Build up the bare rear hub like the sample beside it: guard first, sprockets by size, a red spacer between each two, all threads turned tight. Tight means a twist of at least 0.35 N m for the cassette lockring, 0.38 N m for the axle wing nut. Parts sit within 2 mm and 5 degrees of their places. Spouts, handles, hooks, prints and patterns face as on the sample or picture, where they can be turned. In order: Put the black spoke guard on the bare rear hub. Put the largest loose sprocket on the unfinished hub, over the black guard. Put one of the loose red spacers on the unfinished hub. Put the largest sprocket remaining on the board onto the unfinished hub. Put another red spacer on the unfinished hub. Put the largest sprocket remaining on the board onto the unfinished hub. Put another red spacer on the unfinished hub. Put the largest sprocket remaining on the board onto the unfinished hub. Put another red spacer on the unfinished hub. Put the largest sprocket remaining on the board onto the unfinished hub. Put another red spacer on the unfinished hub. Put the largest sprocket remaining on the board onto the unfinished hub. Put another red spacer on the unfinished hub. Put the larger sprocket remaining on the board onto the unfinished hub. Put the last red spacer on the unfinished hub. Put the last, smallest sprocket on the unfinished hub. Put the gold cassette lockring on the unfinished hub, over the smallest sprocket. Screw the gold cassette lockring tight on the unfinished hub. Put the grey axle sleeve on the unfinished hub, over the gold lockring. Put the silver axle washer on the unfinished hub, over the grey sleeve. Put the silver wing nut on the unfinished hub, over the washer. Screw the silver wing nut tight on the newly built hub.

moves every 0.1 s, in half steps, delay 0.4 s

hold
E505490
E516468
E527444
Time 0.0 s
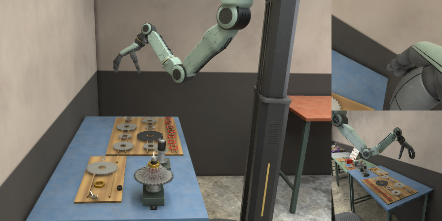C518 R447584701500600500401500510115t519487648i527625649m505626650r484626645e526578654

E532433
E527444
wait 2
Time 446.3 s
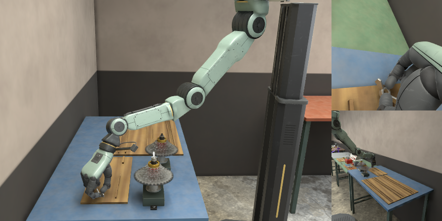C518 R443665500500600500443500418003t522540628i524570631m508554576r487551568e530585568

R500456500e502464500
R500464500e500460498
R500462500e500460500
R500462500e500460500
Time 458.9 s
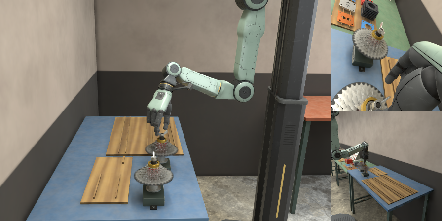C518 R500620559500600501453500412035t520518649i520592650m508552590r487549579e592586602

R470532481498516500500
R463522492498516502500
R452510507500516502500
R448502521500516502500
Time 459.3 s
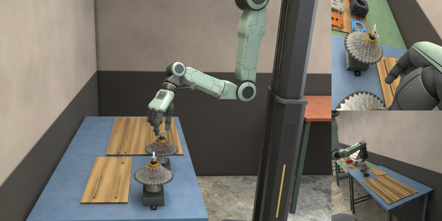C518 R500620553500600501443501418034t520519649i520592650m508552590r487549579e593586602

R464500542500516500500
R488500560500516500500
R518500558500516502500
R545500544500516502500t498498500
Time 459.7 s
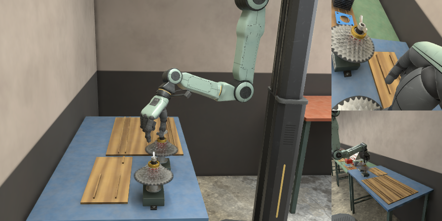C518 R490625552500600501432501427034t521519649i520592650m508552590r487549579e587586600

R558500516500516500500
R555500486500516500500
R536502460502516500500
R512502444502516500500t501498500
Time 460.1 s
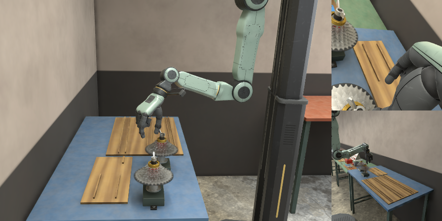C518 R488625562500600500424500435032t520521649i520592650m508552590r487549579e591586601

R482502446500516500500t502499500
R456500458498516500500
R440498486498516500500
R437498514500516500500t502503500
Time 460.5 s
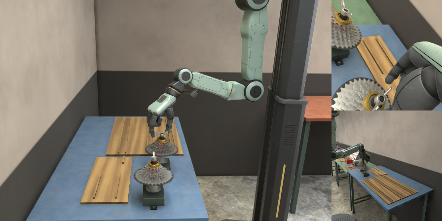C518 R499625559500600501415500447035t517519649i520592650m508552590r487549579e602586605

R454500543500516500500
R476500563500516502500t500504500
R507500566500516502500t498503500
R534500555500516500500t497502500
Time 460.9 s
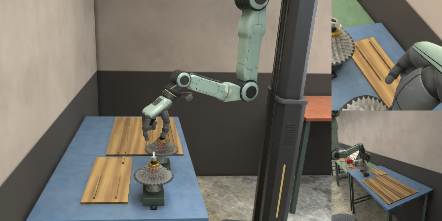C518 R491625552500600500410500457037t520516649i520592650m508552590r487549579e594586602

R553500531500516500500
R559500502502516502500t498498500
R544502473502516500500t499497500
R520502456500514500500
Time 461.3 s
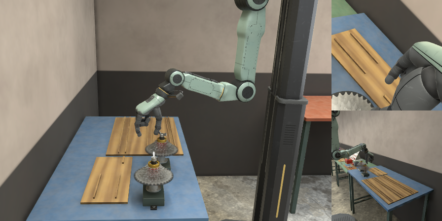C518 R487625565500600500405500470032t522522649i520592650m508552590r487549579e597586603

R504502465500508500500t500497500
hold
Rt502498501
R500498500
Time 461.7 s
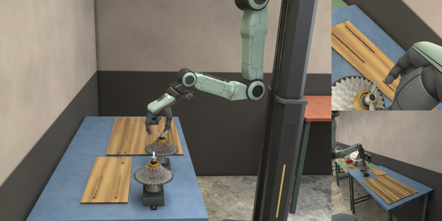C518 R496625565499600500402499481032t518521649i520592650m508552590r487549579e604585606

Rt503500501
Rt503501500
R498500502t502501500i500497500
R499500508t501501499i500493500
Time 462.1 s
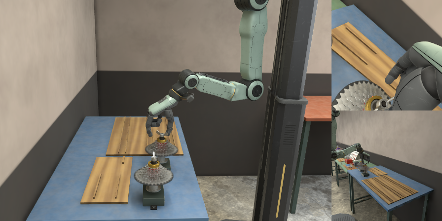C518 R497626561499600500401500484035t517518649i520592650m508552590r487549579e603585607

R499502510i500490500
R503504508i501489500
R508504503t500506499i500496499m500500499
R508502501t501520497i502486496m500500497r500500498
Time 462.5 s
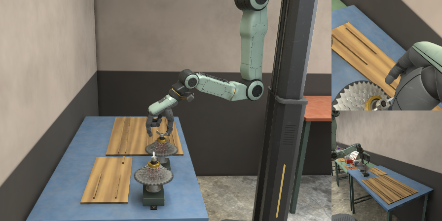C518 R497626561499600500401500484036t519517649i520592650m508552590r487549579e603585606

R508502501t500502500i500498500m499500500r500499500
R508502501t500500501i500500501m500500501
R508500501t500504500i500499500m500500501r500500501
R508500501t502524495i503480494m500500497r500501497
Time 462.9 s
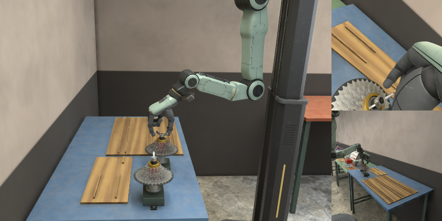C518 R498626563499600500401499484028t520519648i520581650m508552590r487549579e604585607

R506500501500512500500t499500501i499501501m500500501r500500501
R502500500500534500500t499496502i499508502m500500501r500500501
R502500500500548500500t500502500i500497499m500500501r500500501
R500500500500554500500t500502500i499503500m500500501r500500501
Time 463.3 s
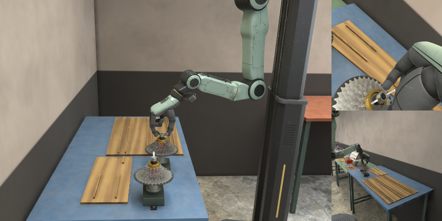C518 R499626563499600500401499484019t520527648i521577649m508552589r487548579e606585608

R500500500500558500500
R500500500500564498500t500500501i499505501
R500500500500570498500
R498500500502574500500
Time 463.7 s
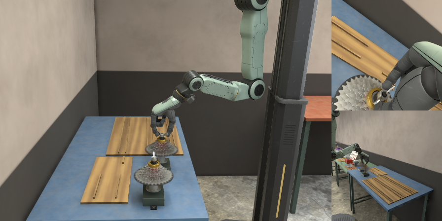C518 R500626563499600500401499512010t519534648i521575649m508552589r487549579e602585608

R498500498502582500500t501501500m500500499
R498500498500582500500i500501501
R500500500496562502500t502501500
R500500500495542509500t503501500
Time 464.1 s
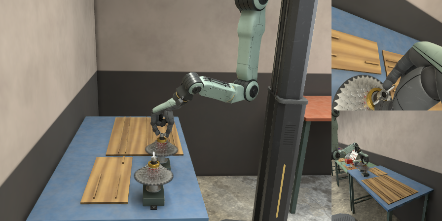C518 R500626563499600500415500553012t519534649i520578650m508552590r487548580e595586604

R500500502493528513500t504501500
R502500500493520515500
R502500500495518515500t505502499
R500502500495518515500i499499499
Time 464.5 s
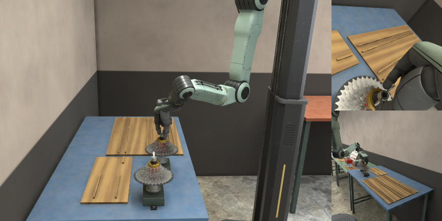C518 R500626563497600499457499590013t517534649i520580651m508552589r487548580e583585593

R500502500495518515500t505502499
R500500500495516515500t506503500i499498499
R498500500497510508500
Rt507503500
